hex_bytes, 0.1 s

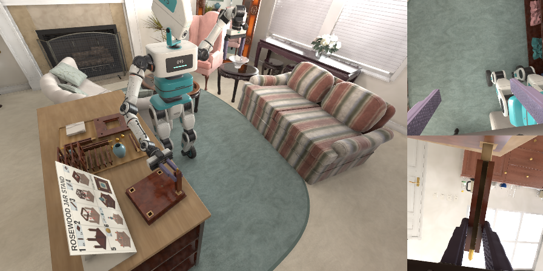R -79 747 530, 69 1 -72, 72 0 69, 25. L 224 450 1322, 0 100 0, -83 0 -56, 128. Base. Camera 1716, 4 67 74, 100 -6 0

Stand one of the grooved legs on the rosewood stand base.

81C800800800800800FF3800800800800800800000800800800
